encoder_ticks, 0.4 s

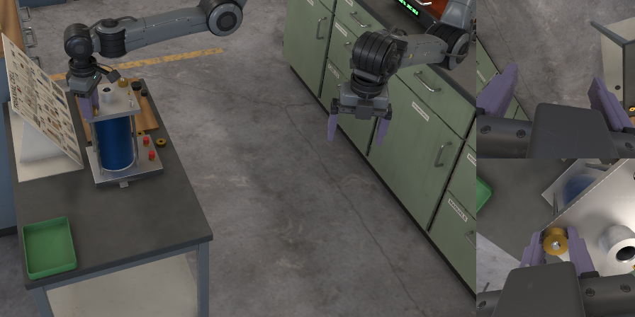R joints 12 22 60 65 7 -91 25, 277 -725 267, 0 0 -100, -100 7 0, 31. L joints 24 -12 -38 88 12 -115 28, 461 -55 417, 0 0 -100, 0 -100 0, 94. Torso joints 672. Base. Camera 1428 -233 1191, -74 -6 -67, -11 99 4
2186,2303,2732,2793,2123,1015,2328,31,2316,1908,1617,3055,2190,740,2366,94,672,0,0,2048

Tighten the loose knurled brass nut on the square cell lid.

2224,2315,2688,2751,2432,1032,2686,26,2316,1908,1617,3055,2190,740,2366,94,672,0,0,2048
